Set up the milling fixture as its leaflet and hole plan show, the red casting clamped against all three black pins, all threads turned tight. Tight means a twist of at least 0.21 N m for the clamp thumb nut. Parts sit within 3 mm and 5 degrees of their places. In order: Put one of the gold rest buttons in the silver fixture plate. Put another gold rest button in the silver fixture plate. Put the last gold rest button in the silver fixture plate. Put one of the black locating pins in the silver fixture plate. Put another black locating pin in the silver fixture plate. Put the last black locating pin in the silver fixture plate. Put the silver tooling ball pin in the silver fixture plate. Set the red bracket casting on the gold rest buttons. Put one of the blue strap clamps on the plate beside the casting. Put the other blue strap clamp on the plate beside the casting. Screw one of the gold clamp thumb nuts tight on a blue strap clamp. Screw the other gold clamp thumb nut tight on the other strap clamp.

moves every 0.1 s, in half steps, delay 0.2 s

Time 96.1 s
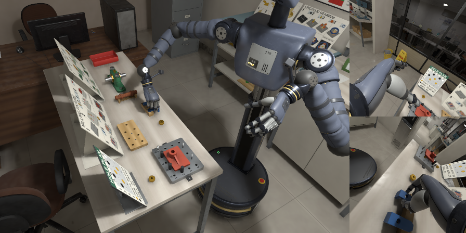C543 R481744532500600499548500412010t515529625i515564626m506544574r490540566l479539559e511658604 L569644406418556513516501599096t515512623i521394624m504394625r487393622l472396602e664677408

Rt501514495i502487495m500500497r500500497l500500498
Rt502521493i503482493l501500497
Rm500500497r500500497
Rm500500497r500500497l501501497
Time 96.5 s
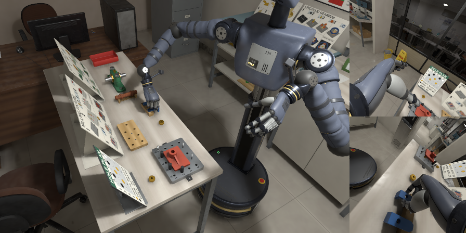C543 R481744532500600500548500412008t515530624i516562625m506544573r490540564l479539558e511658604 L569644406418556513516501599096t515512623i521394624m504394625r487393622l472396602e664677408

Rm500500497r500500497
Rm500500497r500500497l500500498
R500496500m500500497r500500497l500500498
R500484500
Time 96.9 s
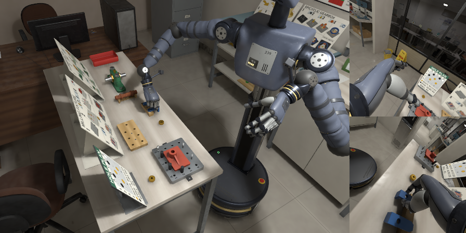C543 R481744532500600500548500412007t515531624i516562625m506544569r490540561l479540555e511658604 L569644406418556513516501599096t515512623i521394624m504394625r487393622l472396602e664677408

R501466497m500500497r500501498l500501498
R507442488
R514422474m500500497r499501498
R524416456
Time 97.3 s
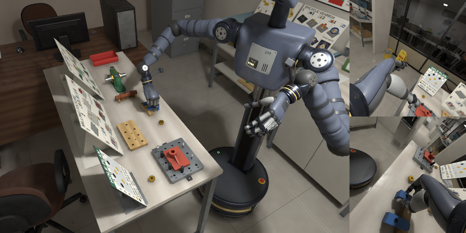C543 R481739531500600500548500412007t515531624i516562625m506544566r491541558l479540552e510656605 L568644406418556513516501599096t515512623i521394624m504394625r487393622l472396602e664677408

R534422438m500501498r499501499l500501499
R541432424
R547444413
R548456408r500502499
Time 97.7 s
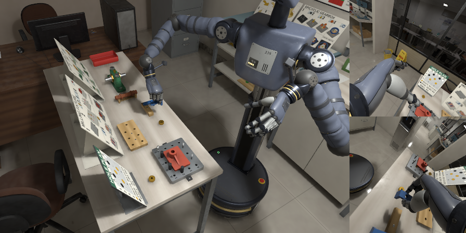C543 R488722521500600500548500412007t515531624i516562625m507545563r490542556l478541551e509648606 L569644406418556513516501599096t515512623i521394624m504394625r487393622l472396602e664677408

R550466407
R552474403
R554480402
R552486400497498499500
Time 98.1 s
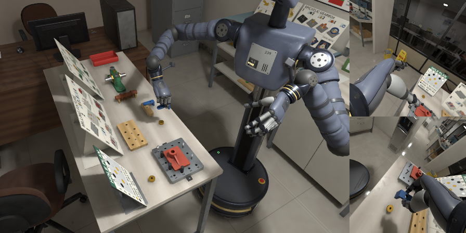C543 R498713501500600500548500412008t515531624i516562625m507545563r490543556l478542551e506660598 L569644406418556513516501599096t515512623i521394624m504394625r487393622l472396602e664677408

R552492400
R554500402
R554504402
R552512403
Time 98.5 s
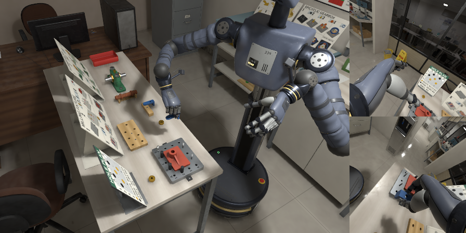C543 R510711479500600499549499413008t515531624i516562625m507545563r490543556l478542551e504674579 L569644406418556513516501599096t515512623i521394624m504394625r487393622l472396602e664677408

R552518403
R551528408
R547538413
R541548426498498501500
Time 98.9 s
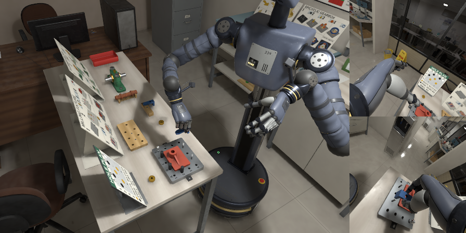C543 R522714457500600499549499413008t515531624i516562625m507545563r490543556l478542551e505683557 L569644406418556513516501599096t515512623i521394624m504394625r487393622l472396602e664677408

R532556442
R518556465
R509548485
R505534497
